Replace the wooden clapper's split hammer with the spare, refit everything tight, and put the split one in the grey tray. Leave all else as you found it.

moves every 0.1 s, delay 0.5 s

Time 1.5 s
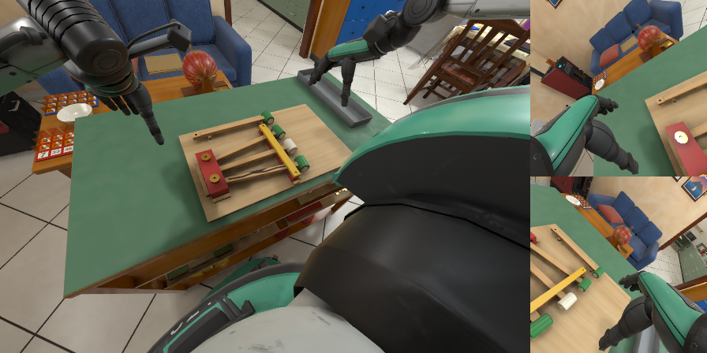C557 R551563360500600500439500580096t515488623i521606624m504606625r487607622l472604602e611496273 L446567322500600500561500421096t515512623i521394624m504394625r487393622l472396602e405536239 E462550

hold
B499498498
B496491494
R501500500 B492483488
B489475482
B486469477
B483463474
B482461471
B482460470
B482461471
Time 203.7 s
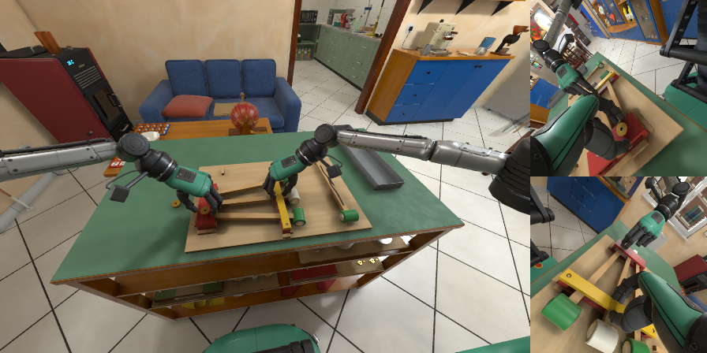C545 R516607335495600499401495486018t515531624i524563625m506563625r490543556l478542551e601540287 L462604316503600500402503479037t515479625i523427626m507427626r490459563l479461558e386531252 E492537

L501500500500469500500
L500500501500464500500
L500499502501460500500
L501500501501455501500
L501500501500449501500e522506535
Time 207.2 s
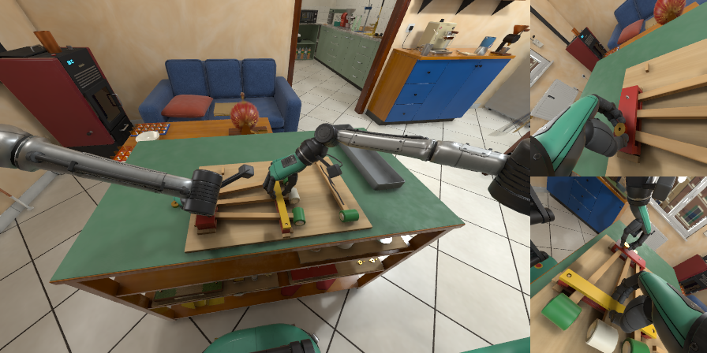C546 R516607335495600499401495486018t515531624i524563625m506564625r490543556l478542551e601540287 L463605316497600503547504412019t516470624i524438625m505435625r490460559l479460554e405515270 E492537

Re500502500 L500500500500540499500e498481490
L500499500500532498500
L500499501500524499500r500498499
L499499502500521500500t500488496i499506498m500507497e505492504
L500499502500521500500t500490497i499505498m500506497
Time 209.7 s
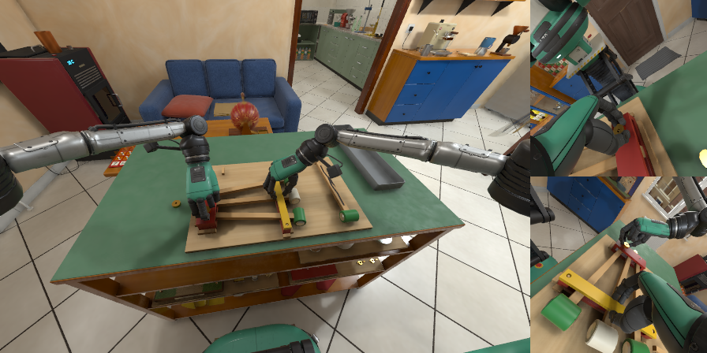C546 R517607335495600499401495486018t515530624i524563625m506563625r490543556l478542551e602541287 L462605316501600495477506597012t522466623i524441624m506436625r490457556l478458551e415535279 E492537

L500500501501450500500t498502500i500499500m500498500e462497474
L499501500501444499500t497504500i500495500m500495500r500501501l500500501
L499502499500447499500t495508500i499491500m500494500r500502504l500500503e460496465
L499502499500466499500t493509500i499490500l500501503
L500501499t495505500i500495500r500501507l501502505
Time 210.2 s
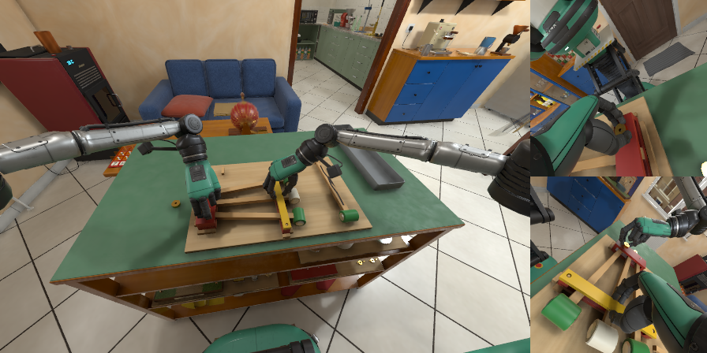C546 R516607335495600499401495486018t515531624i524563625m506563625r490543556l478542551e601540287 L462604316501600496451505587018t524469624i524438625m506434625r490457556l478458551e409535276 E492537

Lr500501505
L500501500500500500500r500500504l500500503
Lr500500502l500500502
Lr500500502
L499500500t499496500i500504500m500505500l501501502
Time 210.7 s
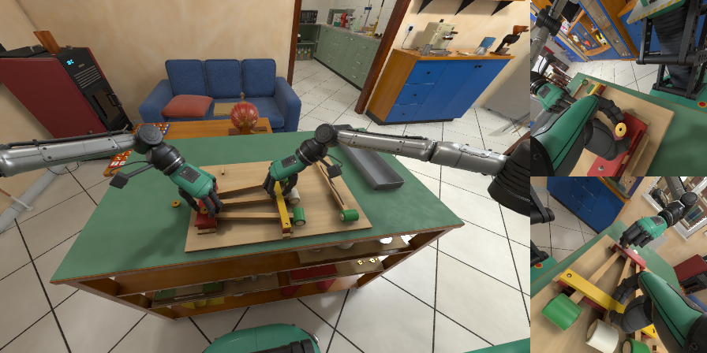C546 R516607335495600499401495486018t515531624i524563625m506564625r490543556l478542551e602541287 L463604316504600498406505535036t516479624i524427625m506428625r490459562l478460556e394534263 E492537

L499500500499500501500t499490500i500510500m500510500
L499500500499502501500t500493501i500508501m500507501
L499500500500506500500t501494499i499502500m500502499l500500499
L499500500500511500500t501487496i499503498m500506496r500500497l500500498
L500500500500517500500t501484495i499505498m500508496l501500497
L500500501500521500500r500500497
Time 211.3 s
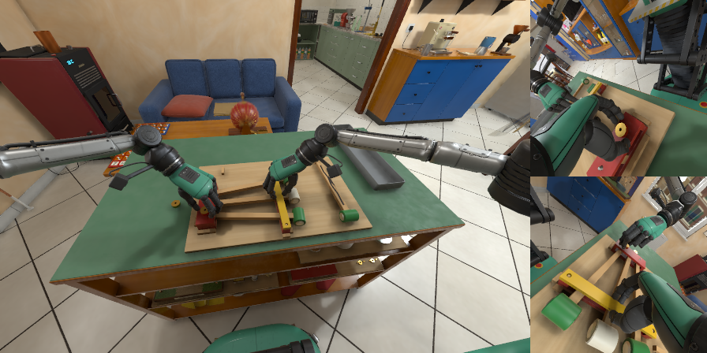C546 R516607335495600499401495486018t515531624i524563625m506564625r490543556l478542551e601540287 L462605316504600498406505535031t515476624i524430625m506431625r490460566l479461559e394534263 E492537

L500500501500522500500t500485496i499507499m500511497r500500497l501499497e518500516
L500499500500523501500t499483494i499508498m500512496r500500497
L501499500500523501500t497485495m500510497r500500497l500500498
L500500500500517500500t496482493i499509497m500511495r500500497l500500498
L500500500500509500500t495479492i499510497m500511495l500500498
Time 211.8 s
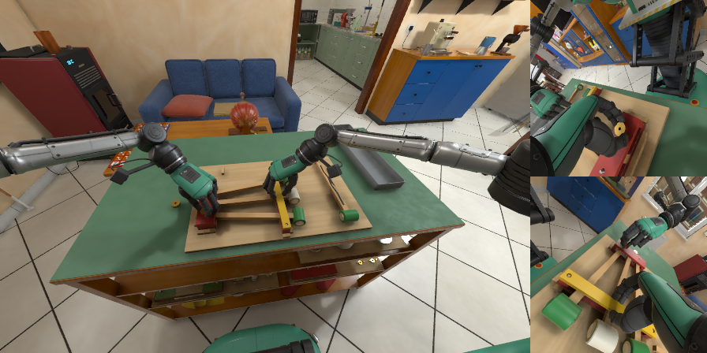C546 R516607335495600499401495486018t515531624i524563625m506564625r490543556l478542551e602540287 L462605316504600497415505552018t517469623i523436624m506434625r490460563l479461557e398535268 E492537

Rt500509498i499495499 Lt494478491i499510496m500511495r500499498l500499498
Lr500499498
Lt493478491l500499499
L500499500500506500500
L500499500500515500500t492479491r499499499l500499499
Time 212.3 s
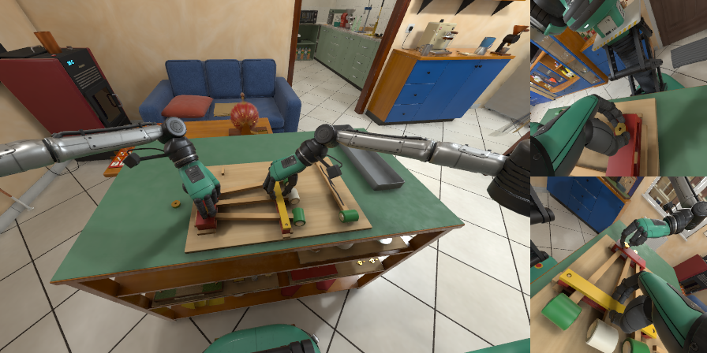C546 R516607335495600499401495486018t515531624i524563625m506564625r490543556l478542551e601541287 L462605316502600496438505579016t520468623i523437625m506437624r490460559l479460553e405536273 E492537

L500499501500522500500e518498512
L501499501500524500500
L501499501500519500500t490480492i499508498m500513495r500498499
L501499500500510500500
L501499500t488480492
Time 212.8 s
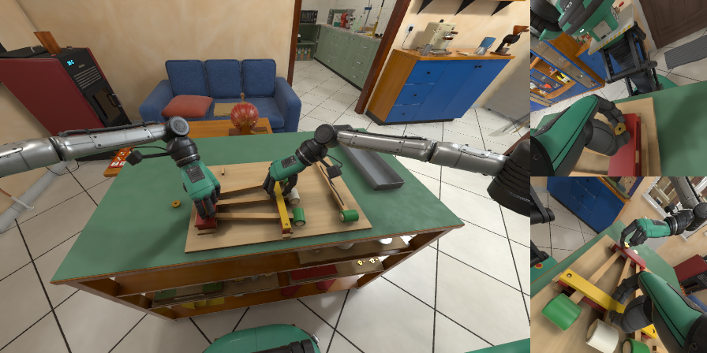C546 R516607335495600499401495486018t515530624i524563625m506564625r490543556l478542551e601541287 L462605316502600496446504584015t521467623i524437624m505437625r490459557l478459551e408536275 E492537

hold
Lt487480491i498506498
Lt493490496i499503499m501507497
L501499500500501500500t501500500i501500500m500501500
Lt500501500i501499500m500499500
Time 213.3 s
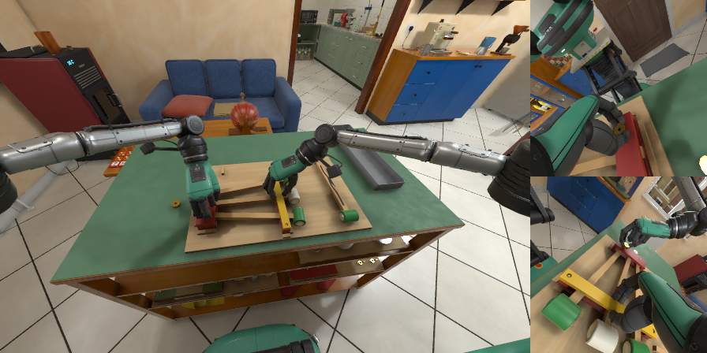C546 R516607335495600499401495486018t515530624i524563625m506564625r490543556l478542551e602541287 L462605316501600495469505595014t521466623i524439624m504436625r490457556l478458551e413536278 E492537

Lt499501500i500498500m500498500
Lt498502500m500497500
Lt498502500i500497500m500497500
Lt495509501i500492501m501493500r500502504l500501503
Lt493511501i500492501m501495500
Lt493509501m501497500r500502507l501502506
Lt497503500m501499500r500500504
Lr500500504l500500503
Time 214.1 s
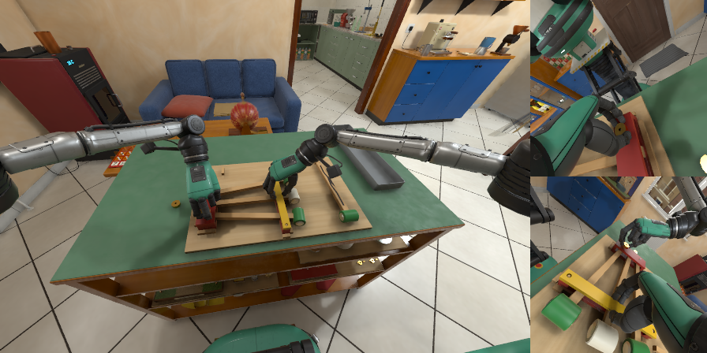C546 R516607335495600499401495486018t515530624i524563625m506564625r490543556l478542551e601541287 L462605316501600495470505595020t523469623i524436624m504433625r490457556l478458551e413535278 E492537

Lt500499500l500500502
L500496500r500500502
L500490500
L498485501500496500500r500501501l501500501
L495485503500489500500r500501501e491491495
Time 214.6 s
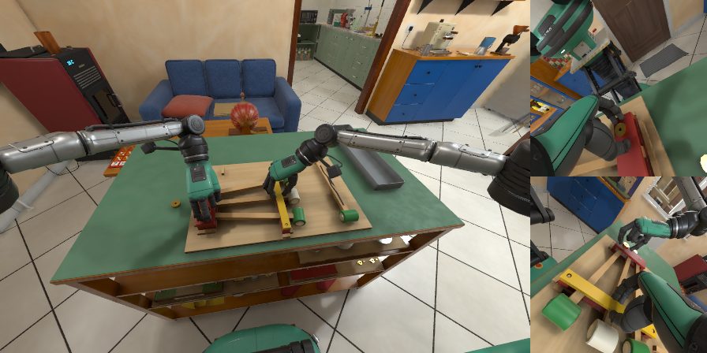C546 R516607335495600499401495486018t515531624i524563625m506564625r490543556l478542551e601541287 L462605316501600495470505595037t515480624i524428625m506428625r490459563l479461557e413535278 E492537

L489487506500477500500e482492489
L483489508500464500500e472495482
L477492510500454500500e464498474
L474495511500449499500e460498466
L474498511500446499500e461498462
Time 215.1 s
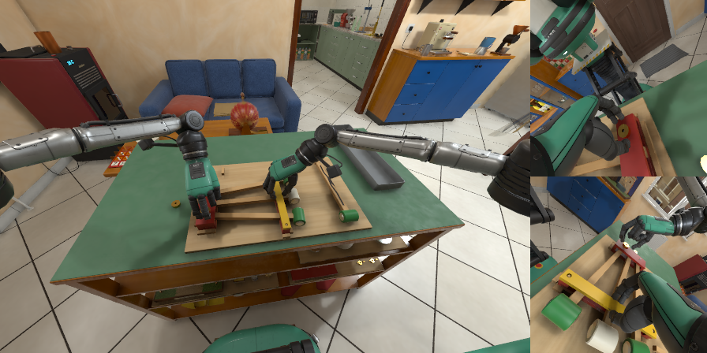C546 R516607335495600499401495486018t515531624i524563625m506564625r490543556l478542551e601541287 L461600317501600495466505594036t515479624i524428625m506428625r490459565l479461559e411533277 E492537

Rt499509497i499494498m501497499 L474500511500445499500e464497459
L474500512500445499500e468496457
L474500512501446499500e473496458
L476507511501448500500e479496462
L478518510501452500500e486495471
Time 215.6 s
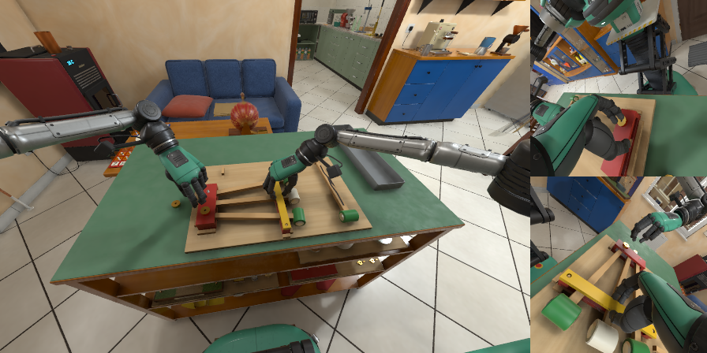C546 R516607335495600499401495486018t515531624i524563625m506564625r490543556l478542551e601541287 L451596321503600497411504546036t515479624i524428625m506428625r490460566l479461559e393531263 E492537

L483526508501461500500
L488530506501471500500
L492527504501481500500e499503498
L494521503500488501500e500506501
L497512501500493501500
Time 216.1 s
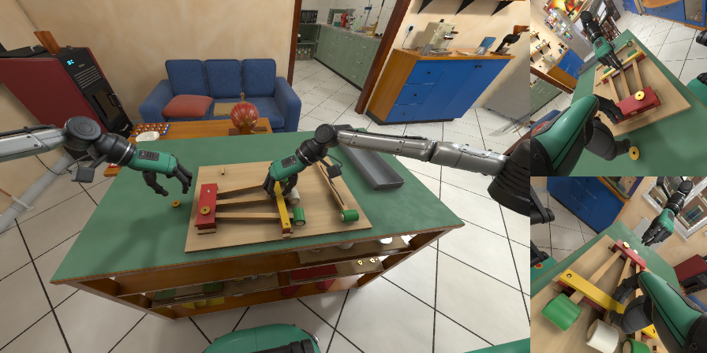C546 R516607335495600499401495486018t514530624i524563625m507563625r490543556l478542551e602541287 L439598328504600501412504453036t515479624i524428625m506428625r490460566l479461559e381529244 E492537

L499506500
hold
hold
hold
L500503501
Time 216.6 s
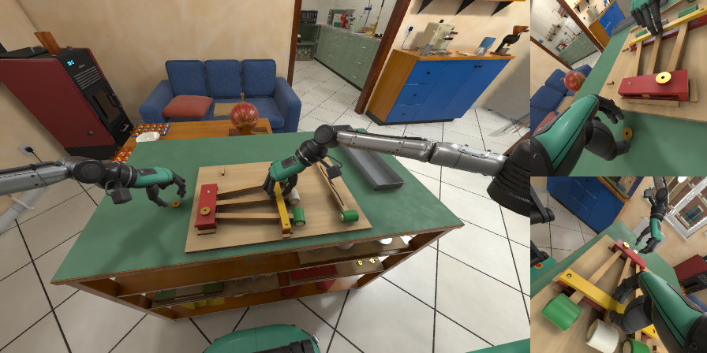C546 R516607335495600499401495486018t514530624i524563625m507563625r490543556l478542551e601541287 L433611330503600502438504421036t515479624i524428625m506428625r490460566l479461559e381530243 E492537

L500507501
L500509500500499500500
L500510500
L500509500
L500508500
hold
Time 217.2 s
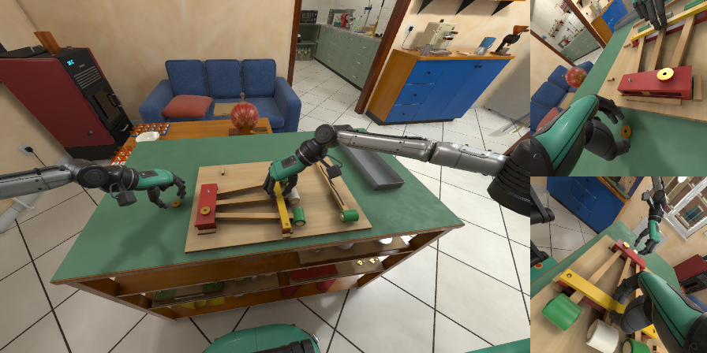C546 R516607335495600499401495486018t514530624i524563625m507563625r490543556l478542551e601541287 L433613330503600503439504421036t515479624i524428625m506428625r490460566l479461559e381531243 E492537

hold
hold
Rt501509498 Lt500495500i500505500m500505500
Lt500489500i500510500m500511500
Lt500496500i499501500m500501500
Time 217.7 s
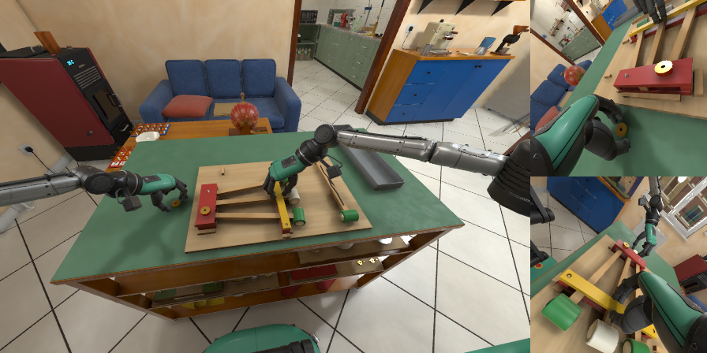C546 R516607335495600499401495486018t514530624i524563625m507563625r490543556l478542551e601541287 L433617330503600503440504420036t515479624i524428625m506428625r490460566l479461559e381532244 E492537

Li499501500m500501500
Lt500501500i500504500m500501500
Lt500496499i500504499m500504499
Lt501491498i500504499m500505499r500500498l500500498
Lt501489498i499503499m500504499r500500497
Lt500493499r500500497l501500497
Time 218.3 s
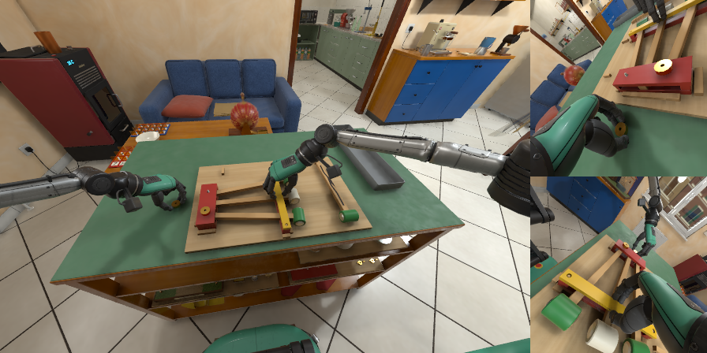C546 R516607335495600499401495486018t515530624i524563625m507563625r490543556l478542551e601541287 L433617330503600503440504420025t515473624i524433625m506433625r490460566l479461559e381532244 E492537

Lr500500497
Lt500494498m500505498r500500497l501500498
Lt500493498r500500497l500500498
Lt501492498i500504499r500500497l500500498
Lt501491498l500500498
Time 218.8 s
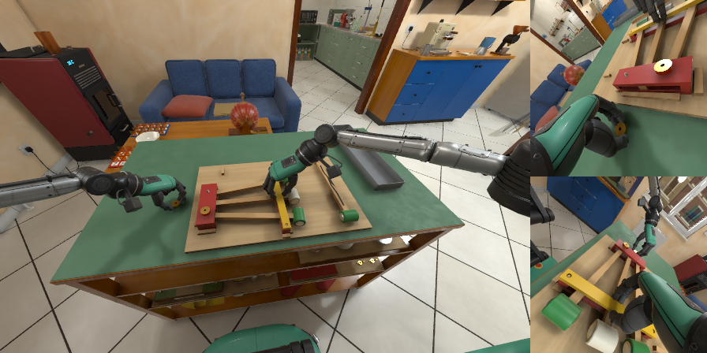C546 R516607335495600499401495486018t515530624i524563625m507563625r490543556l478542551e601541287 L433617330503600503440504420020t515470624i524436625m506435625r490460563l479461557e381532244 E492537

L500497500r500499498l500499498
L500493500i499504499m500505498r500499498l500499498
L500488500
L500484500r499499499l500499499
L500486500t500490497
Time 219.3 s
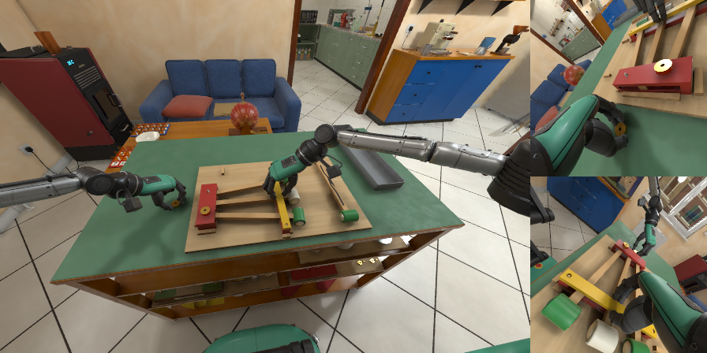C546 R516607335495600499401495486018t515530624i524563625m507563625r490543556l478542551e601541287 L433617330503600503440504420020t515471624i524437625m506436625r490460559l479461554e381532244 E492537

L501493500m500506498r500499499l500499499
Lr500498499
L500499501t501490498
Li499505499
L501496500500497500500
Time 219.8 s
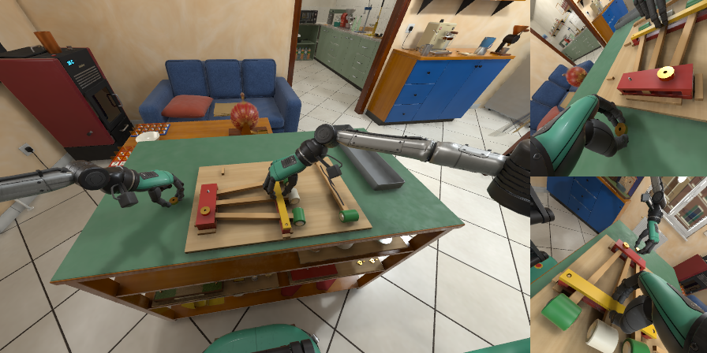C546 R516607335495600499401495486018t515530624i524563625m507563625r490543556l478542551e601541287 L433612330503600503440504420019t515470624i524437625m506436625r490459557l478459551e380531242 E492537

L503491501500492500500
L506483501500485500500e498499495
L509475501499477500500e498502495
L511472502499470500500e499501498
L514475503500463500500
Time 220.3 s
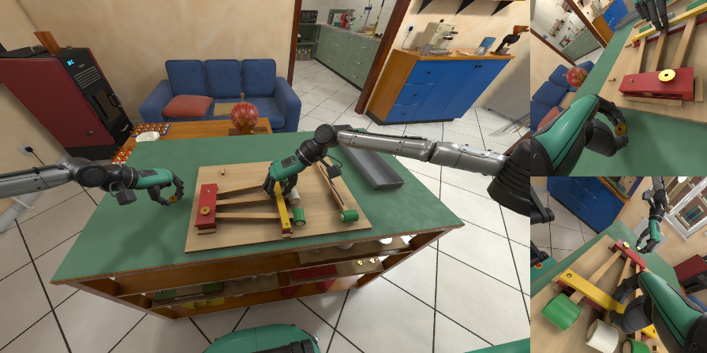C546 R516607335495600499401495486018t515530624i524563625m507563625r490543556l478542551e601541287 L433611330503600503441504419019t515471624i523437625m506436625r490457556l478458551e380530242 E492537

L517482504500458500500
L519489505500453500500
L520496505500448500500e530497550
L521499505500446500500e540497556
L521500505500446501500e548501556
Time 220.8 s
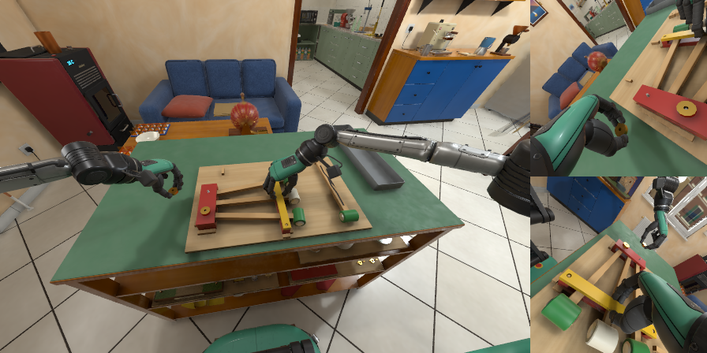C545 R516608335495600499401495486018t515530624i524563625m507563625r490543556l478542551e601541287 L439599332501600503490503401019t515471624i523437625m506436625r490457556l478458551e380530242 E492537

L521501505499446501500e553506551
L521502504498446500500t502489497i500504499e554510543
L521504503498448500500e557501536
L520508503498451501500e560489530
L517508504499458501500e555485522
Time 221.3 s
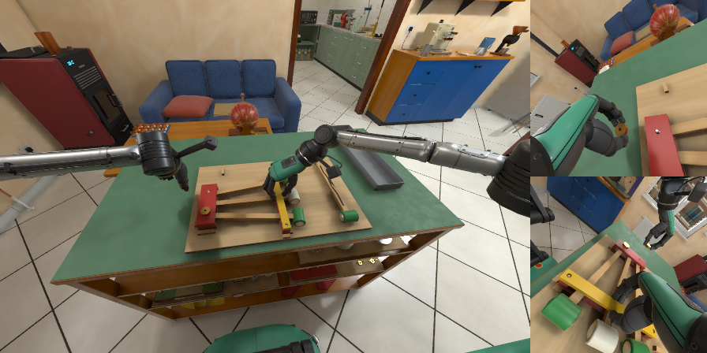C546 R516607335495600499401495486018t515530624i524563625m507563625r490543556l478542551e601540287 L448596334498600504574504433019t515471624i523437625m506436625r490457556l478458551e396529265 E492537

L513509503499465501500e544494514
L508507502499475500500e528503508
L505505501500483500500
L503503500500491500500
hold
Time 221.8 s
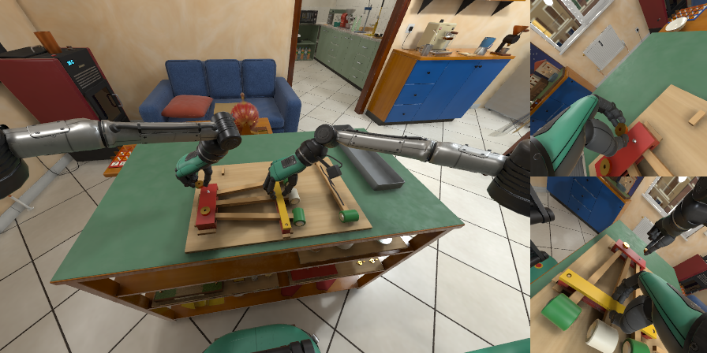C546 R516607335495600499401495486018t515531624i524563625m507564625r490543556l478542551e601541287 L457599336495600500599505513019t515471624i524437625m506436625r490457556l478458551e425528283 E492537

hold
hold
L500503501
L500506501
L500508500
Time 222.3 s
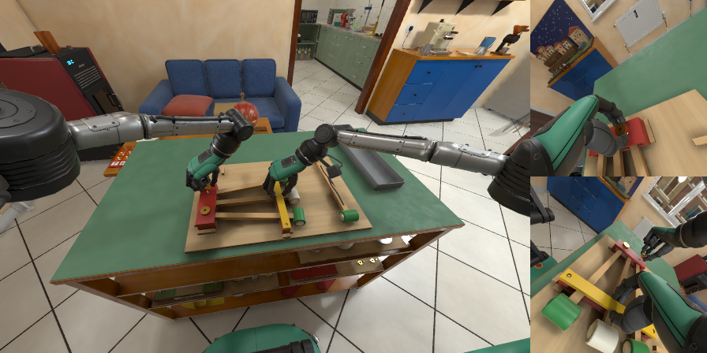C546 R516607335495600499401495486018t515530624i524563625m507564625r490543556l478542551e601541287 L460601336495600498594505535019t515471624i524437625m506436625r490457556l478458551e434529285 E492537

L500507500
hold
hold
L500501500t500492498i499503499m500505499
Lt500497500i500501500m500502500
Lt500501500i500499500m500499500
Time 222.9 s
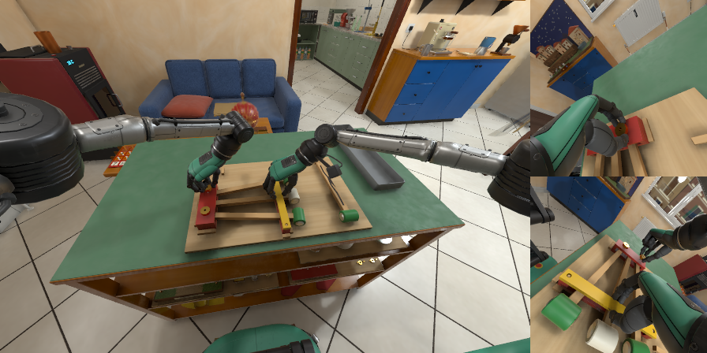C546 R516607335495600499401495486018t515530624i524563625m507564625r490543556l478542551e601541287 L460604337495600498594505534019t516470624i524437625m506436625r490457556l478458551e434531285 E492537

Lt500501500i500499500
Lt500502500i500498500m500498500
Lt500502500i500498500m500498500
Lt500505500i500494500m500494500r500501501l500501501
Rt502509498m499496499 Lt500506500i500493500r500501502
Lm500496500r500502506l501502505
Lr500501504l501501504
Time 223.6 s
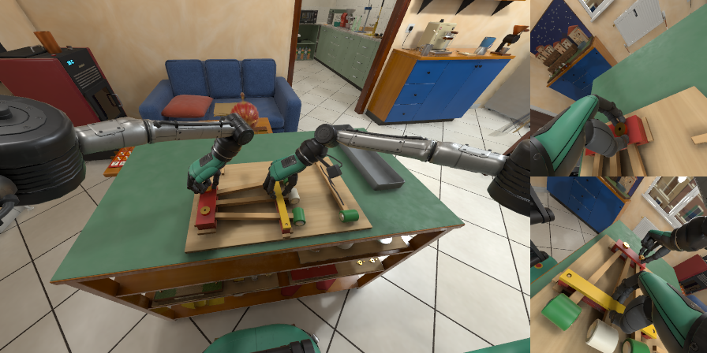C546 R516607335495600499401495486018t515530624i524563625m507564625r490543556l478542551e601541287 L460604337495600498594505534023t515472625i524435625m506434625r490457556l478458551e434531286 E492537

hold
Lr500502503l500500502
Lr500502503
Lr500501503l500500502
Ll500500502
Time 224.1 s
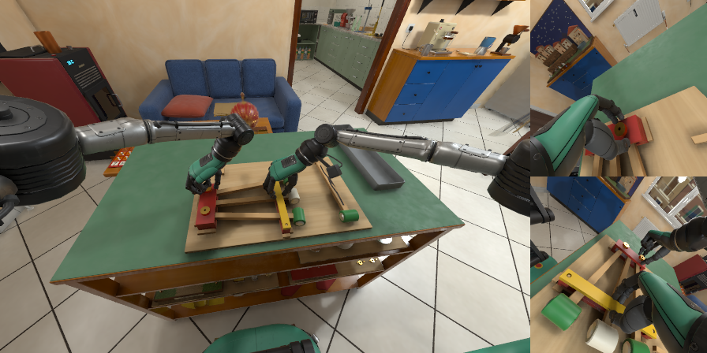C546 R516607335495600499401495486018t515530624i524563625m506563625r490543556l478542551e601541287 L460604337495600498594505534036t515479625i524428625m507428625r490459561l479460555e434531286 E492537

Lr500499501
Lr500499501
Lr500499501l501500501
L499500500
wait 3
L500499501t500494500i500506500m500506500
